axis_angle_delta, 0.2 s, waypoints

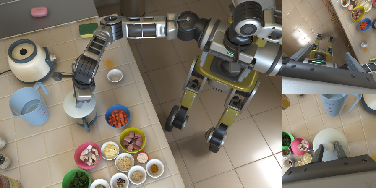R 480 -476 1064, 22 -25 -94, -75 -66 0, 37. L 276 -43 1292, 0 0 -100, 0 -100 0, 110. Camera 768 -75 1941, -42 -20 -88, -44 90 1

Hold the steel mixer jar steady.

right position: 0.0 0.1 1.0
left position: 0.0 0.0 0.0
